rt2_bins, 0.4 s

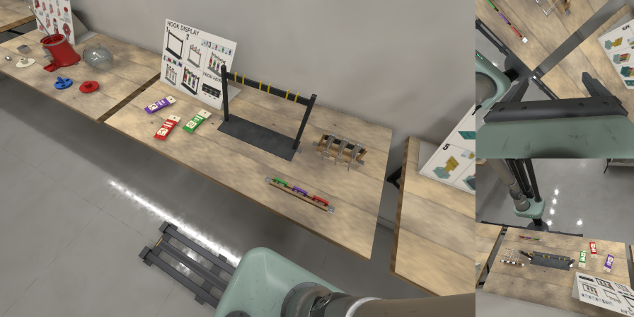R 424 -161 352, 12 9 -99, 81 -59 4, 110. Base. Camera -5 185 693, 49 28 -83, 49 -87 0

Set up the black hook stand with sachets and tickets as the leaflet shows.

0 137 141 123 125 126 135 0 128 128 128
